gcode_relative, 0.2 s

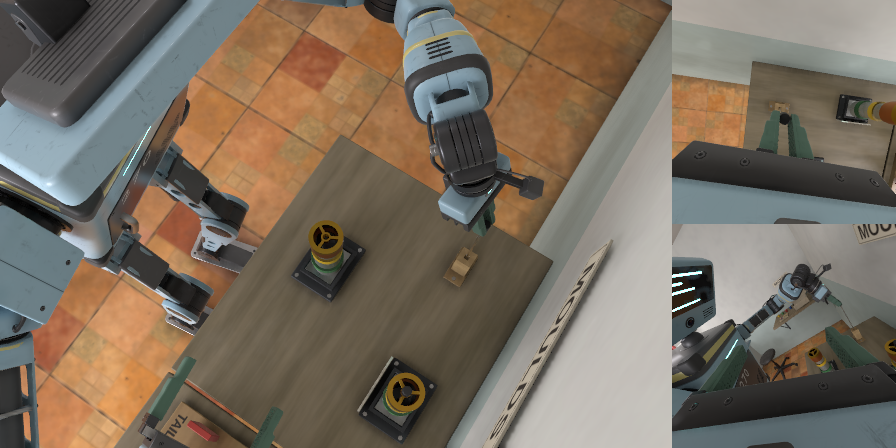R 392 -283 442, 8 99 -7, 90 -10 -44, 110. L 606 101 249, 34 -9 -94, -26 -96 0, 14. Camera 539 -296 1268, -13 29 -95, 92 39 -1

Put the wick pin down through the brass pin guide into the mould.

T2 G91 G1 X-14.6 Y-6.9 Z33.8 A0.2 B0.6 C-1.5 S0.4
